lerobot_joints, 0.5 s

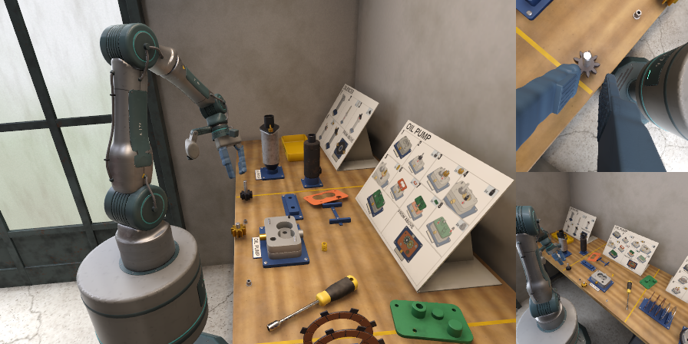R joints -50 8 124 -26 67 -42, 321 194 94, 14 -47 -87, -96 -29 0, 26. Torso joints 32. Base. Camera 236 -830 569, 15 90 -42, 98 -20 -7
{"j1.pos": -50.5, "j2.pos": 8.0, "j3.pos": 124.2, "j4.pos": -26.2, "j5.pos": 67.2, "j6.pos": -42.2, "grip.pos": 29, "t1.pos": 31.8, "forward.pos": 0.0, "left.pos": 0.0, "turn_left.pos": 0.0}

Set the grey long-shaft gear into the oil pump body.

{"j1.pos": -29.6, "j2.pos": -0.8, "j3.pos": 128.0, "j4.pos": -0.2, "j5.pos": 52.2, "j6.pos": -66.7, "grip.pos": 29, "t1.pos": 31.7, "forward.pos": 0.0, "left.pos": -0.1, "turn_left.pos": 0.0}
